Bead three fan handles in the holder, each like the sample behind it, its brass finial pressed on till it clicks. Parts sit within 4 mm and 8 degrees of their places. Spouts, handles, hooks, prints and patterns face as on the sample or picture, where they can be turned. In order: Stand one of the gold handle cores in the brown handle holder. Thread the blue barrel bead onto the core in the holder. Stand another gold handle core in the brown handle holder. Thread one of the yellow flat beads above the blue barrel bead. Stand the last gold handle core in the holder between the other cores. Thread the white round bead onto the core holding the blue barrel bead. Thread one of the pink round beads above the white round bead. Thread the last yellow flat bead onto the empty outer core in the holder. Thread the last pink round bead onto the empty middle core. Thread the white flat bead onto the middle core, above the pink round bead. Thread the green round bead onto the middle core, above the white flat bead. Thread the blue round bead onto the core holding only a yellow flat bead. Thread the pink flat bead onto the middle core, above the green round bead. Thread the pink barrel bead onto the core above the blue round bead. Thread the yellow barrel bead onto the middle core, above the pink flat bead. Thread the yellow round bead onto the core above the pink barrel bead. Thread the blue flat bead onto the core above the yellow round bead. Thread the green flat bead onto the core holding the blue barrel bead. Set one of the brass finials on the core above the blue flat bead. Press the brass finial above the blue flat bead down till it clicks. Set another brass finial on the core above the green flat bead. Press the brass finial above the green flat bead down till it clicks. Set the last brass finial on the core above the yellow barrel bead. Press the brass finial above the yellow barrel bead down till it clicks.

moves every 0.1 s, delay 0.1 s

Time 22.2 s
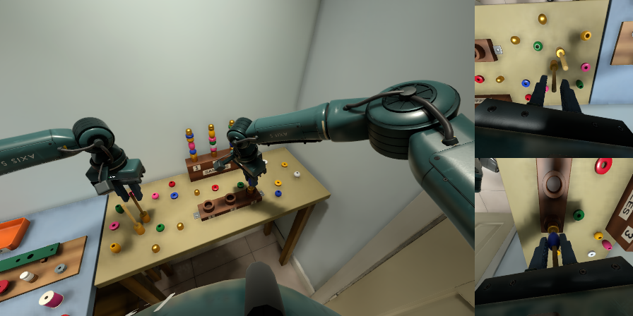C540 R513615353517598512440501580022e558529306 L426606330500600500401500489026e374542277

hold
R500499500500500500514 L500500500500499500474
hold
hold
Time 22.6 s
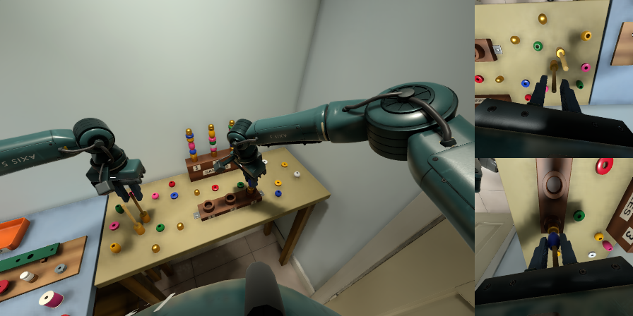C540 R513616353517598512440501580027e558530306 L425607330500600500401500488021e374542277

hold
hold
hold
R500499500 L500498500
R501494501 L501493500
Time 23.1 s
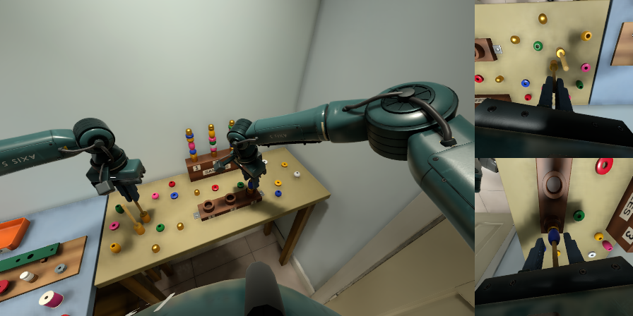C540 R513616353517598512440501580036e558530306 L425607330500600500401500488007e374542277

R503488502500500501500 L504486501
R511489506499500502500 L515482502
R519494510498500503504 L528480504
R529503517496501505500 L539482507
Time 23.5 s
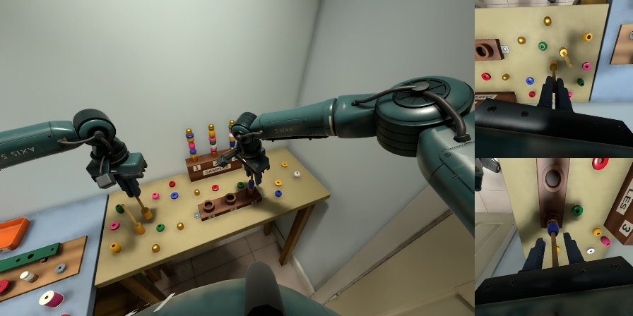C540 R516612355515598511440500580037e560528306 L430601331500600500401500488007e375541278

R535511520495500506500 L545485508
R538517522494500507500 L548488508
R537520521494500508500 L549489508
R534524519496500506500 L549490509
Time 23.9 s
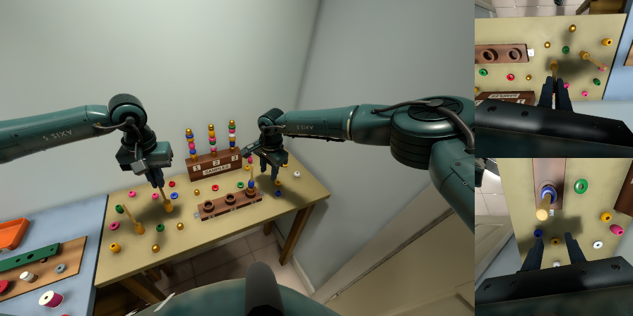C540 R530616363506600503440501580040e569534306 L448595334500600499401500488007e384541292

R529527516497500504500 L549492508e535494532
R518524510498500503500 L546494508
R509519505 L543497507
R503510502 L533501505
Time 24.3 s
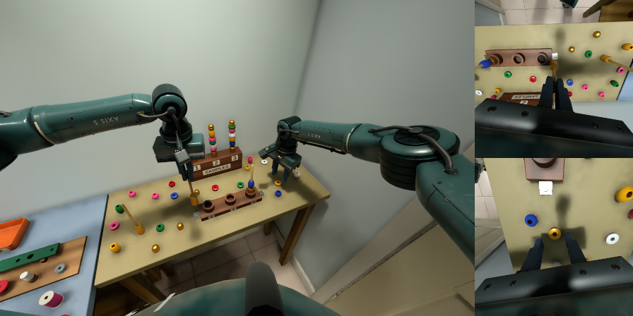C540 R540627369499600499441501580040e570545305 L468592337500600499401499488007e398539305

L520505503
L509504502
hold
R500500500
